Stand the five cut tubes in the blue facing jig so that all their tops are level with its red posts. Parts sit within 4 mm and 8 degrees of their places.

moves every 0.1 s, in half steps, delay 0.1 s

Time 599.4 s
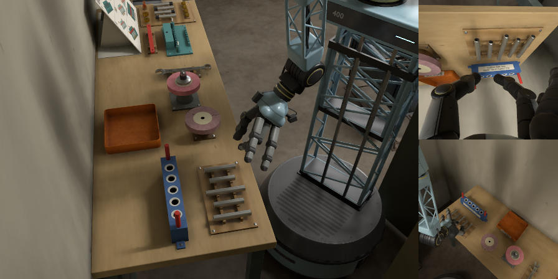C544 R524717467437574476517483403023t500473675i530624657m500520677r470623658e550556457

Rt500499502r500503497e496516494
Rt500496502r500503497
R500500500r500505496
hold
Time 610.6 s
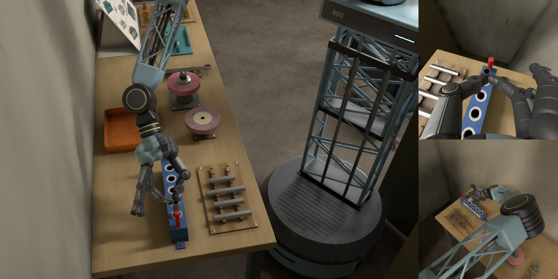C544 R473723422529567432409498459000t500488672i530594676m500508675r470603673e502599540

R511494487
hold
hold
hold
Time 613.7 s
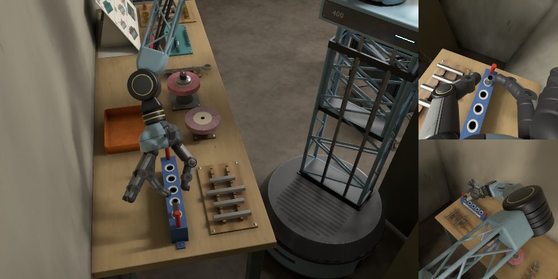C544 R478711424524574437413487452029t500472676i530625657m500525678r470625657e505582542

R540472526516478547500t500501500
R537482527516478547500t500501500m500499500
R533496528516478547500t500501500
R528514529516476547500
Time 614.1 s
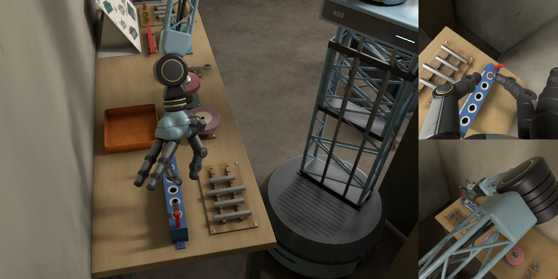C544 R485708430506584447429466438028t500473676i530625657m500524678r470625657e512561536

R526528530516476547500
R526538530516478547500
R523540531516478547500
R524540529518478548500e544468375
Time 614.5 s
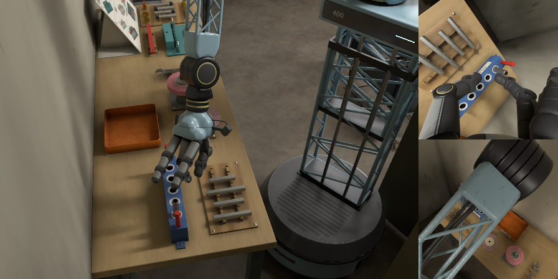C544 R489714436486588454454453425027t500474676i530625657m500524678r470625657e518552520

R523542531518480548500e544484369
R523544533517480550500
R521544532517478550500
R521546530518478548500
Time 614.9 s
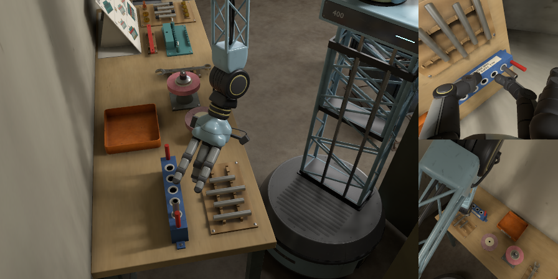C544 R493722442464584459482451415027t500474676i530625657m500524678r470625657e525551496

R521546530518480548500
R521548530516482547500
R520548528513482542500e532586384
R516552522510488533500e522588408
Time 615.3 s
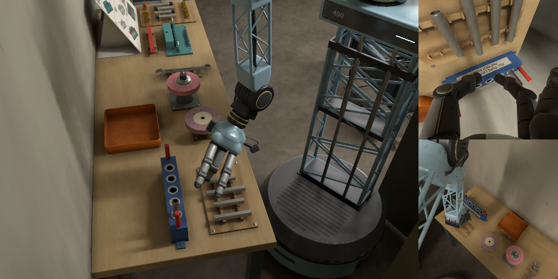C544 R497730448445573460509458410027t500474676i530625657m500524678r470625657e531564474

R510556514508494520500e506582443
R506556506505498510500e496570467
R508548503e497554478
R514532503
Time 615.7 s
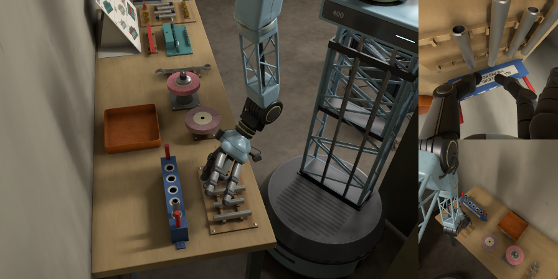C544 R498741450440569460516462409027t500474676i530625657m500524678r470625657e531577466

R520516504
R523504506
R523500506
R521492505
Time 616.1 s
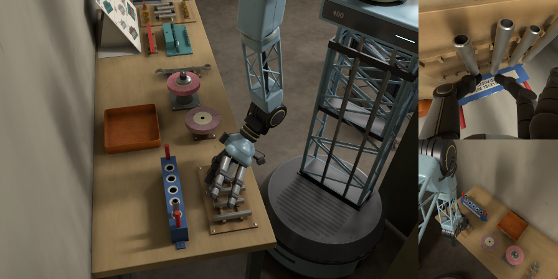C544 R503742451440570461516463409027t500474676i530625657m500524678r470625657e532580464

R514478503502500501500
R517472506506500500500
R528476510512500502500
R547488516516500503500
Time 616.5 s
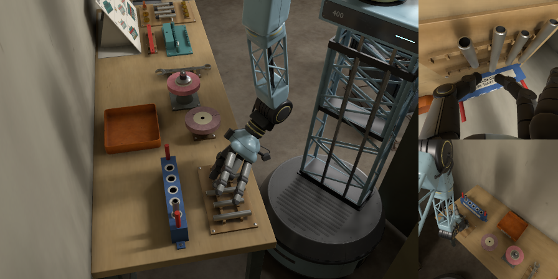C544 R507738452439571463516466407027t500474676i530625657m500524678r470625657e535575461

R568500525520500504500
R573506529520502504500e548512446
R566512524518502504500e541518453
R549516518512500502500
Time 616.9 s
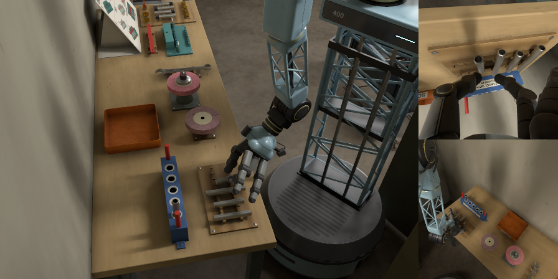C544 R520739457438573473517478404027t500474676i530625657m500524678r470625657e544577452

R530520510506500500500
R515518505
R508512501502500501500
hold
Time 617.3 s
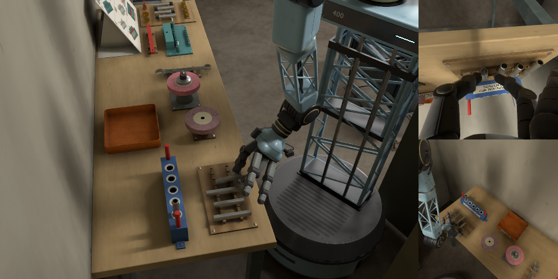C544 R524742458437574475517481403027t500474676i530625657m500524678r470625657e546581448

hold
hold
hold
hold
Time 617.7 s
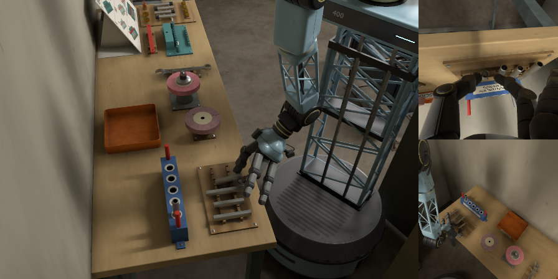C544 R524742458437574475517482403027t500474676i530625657m500524678r470625657e547581448

hold
R497500503501500498500
R494502504500500494500
R490502505501500490500
R490504505503500486500
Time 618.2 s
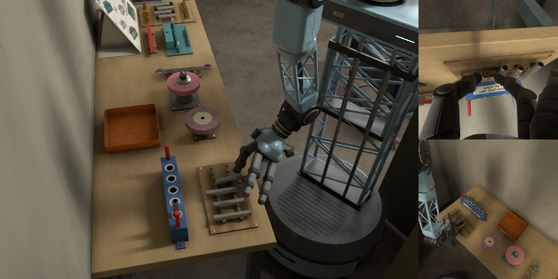C544 R524743459439575475517481403027t500474676i530625657m500524678r470625657e545579450

R492506504503500484500
R493508502501500484500
R496508501501500484500
R497510501503500486500
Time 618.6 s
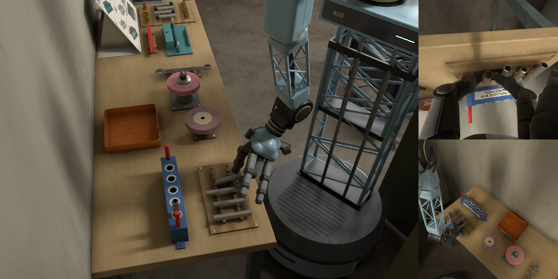C544 R522744459447581476515481403027t500474676i530625657m500524678r470625657e541575455

R499508502
R500504500501498496500
hold
hold
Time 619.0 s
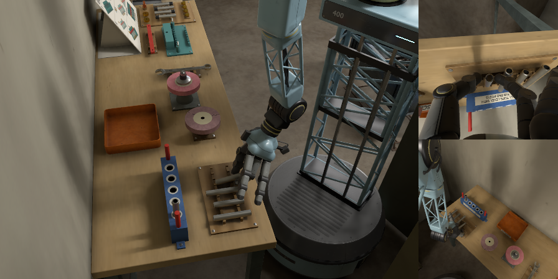C544 R522746459451584477515482403027t500474676i530625657m500524678r470625657e540574457

hold
Rt500501500m500498500
Rt500505500m500495500
Rm500495500
Rm500494500
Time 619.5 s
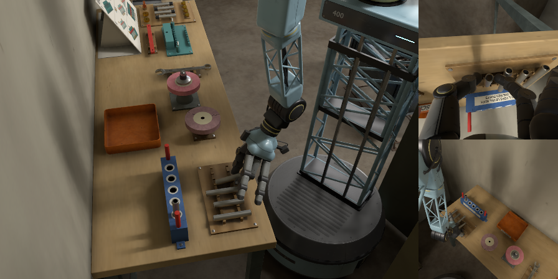C544 R522745460452584477515482403022t500476676i530625657m500521678r470625657e540574457

Rt500505500m500494500
Rm500494500
Rt500501500m500498499
Rt500508497i500498502m500486494r500497503
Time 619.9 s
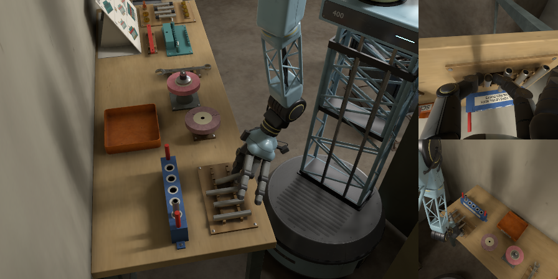C544 R522745460452584477515482403015t500480676i530625657m500517679r470625657e540574457

Rt500516493i500494505m500473486r500493506
Rt500523489i500492507m500465481r500493506
R500496500i500492506r500492506
R500480500499502497500i500492506m500466482r500492506
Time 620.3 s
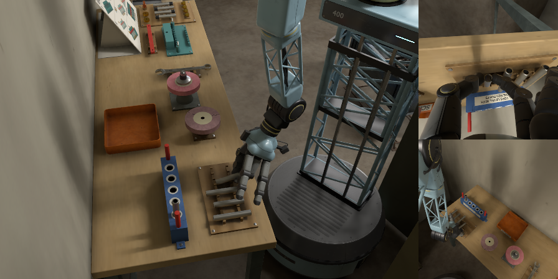C544 R522746460452584477515482403011t500481675i530619662m500515678r470619662e540574457

R498460499497504495500i500492506r500492506
R488440498493512483500i500492505r500492505
R479430495489520471500i500492505r500492505
R467432491485526463500i500493504r500493504
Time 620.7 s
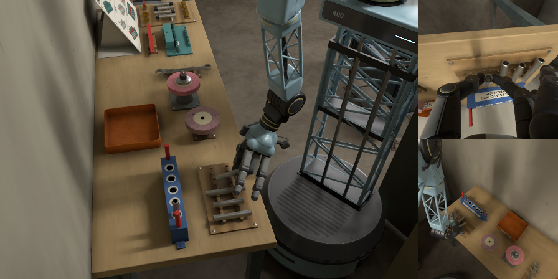C544 R521737459456587477508478403011t500481675i530609669m500515678r470609669e538559467

R466442489485526463500i500492504r500492504
R464450482485524463500
R460458474485524463500i500494503r500494503
R453464470484526465500i500494503r500494503
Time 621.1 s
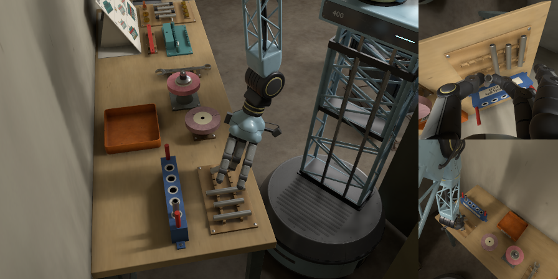C544 R515726456474593474484470406011t500481675i530600674m500515678r470600674e531546491

R450470466485526463500
R449470462483526463500
R446468461482526460500
R443466458480528459500
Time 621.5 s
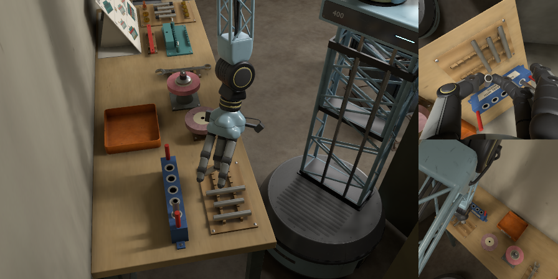C544 R506720449492594468460468414011t500481675i530595676m500515678r470595676e522547513

R439466454480530458500
R440468452479532455500
R439468454479532455500
R437468456479532455500
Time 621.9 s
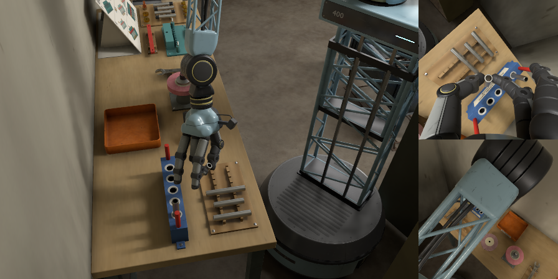C544 R495713440511589456435473429011t500482675i530595676m500515678r470595676e514556530

R438476458480530458500
R441492463481528462500
R444510473482526466500
R445522482485522470500
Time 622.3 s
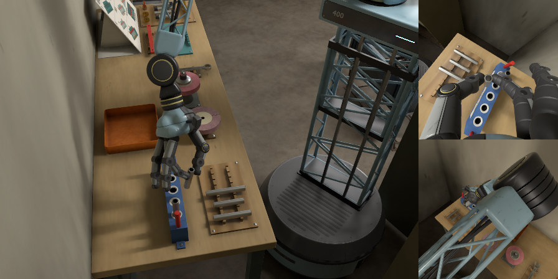C544 R483710433524578443417487446011t500482675i530595676m500515678r470595676e508571538

R451528488487518475500
R461528489491514482500
R477522494494510487500
R489510496496506494500
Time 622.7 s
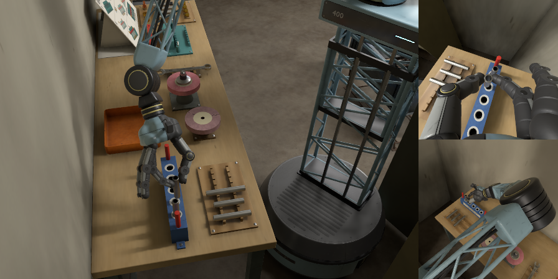C544 R474715430529570434410498457011t500482675i530595676m500515678r470595676e504585540

R494504500
hold
hold
hold
